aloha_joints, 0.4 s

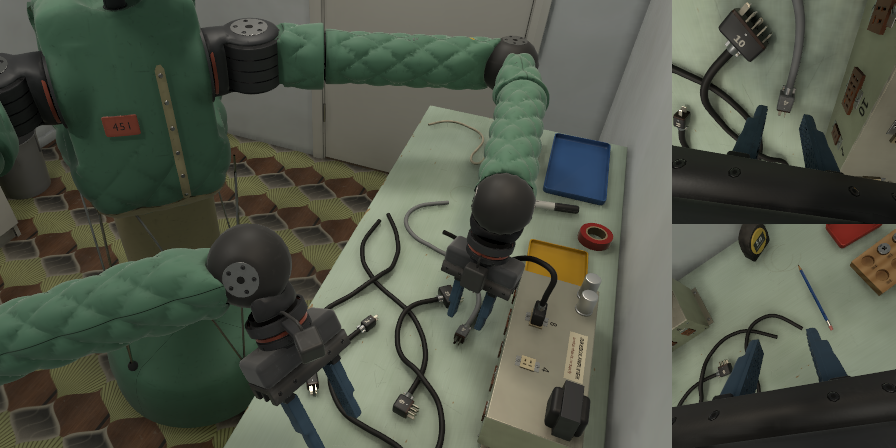R joints 82 18 -68 95 -124 85 46, 882 114 176, 54 24 -81, 41 -91 0, 49. L joints 88 70 -85 111 93 -81 -16, 724 411 55, 12 -18 -98, 83 56 0, 37. Torso joints 497. Camera 1188 -6 771, -69 28 -66, 37 93 1
[1.531, 1.227, -1.483, 1.935, 1.626, -1.414, -0.276, 0.34, 1.429, 0.320, -1.185, 1.651, -2.158, 1.481, 0.802, 0.44, 0.497]

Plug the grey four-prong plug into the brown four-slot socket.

[1.513, 1.230, -1.509, 1.933, 1.610, -1.376, -0.291, 0.34, 1.432, 0.319, -1.183, 1.649, -2.156, 1.484, 0.801, 0.44, 0.494]
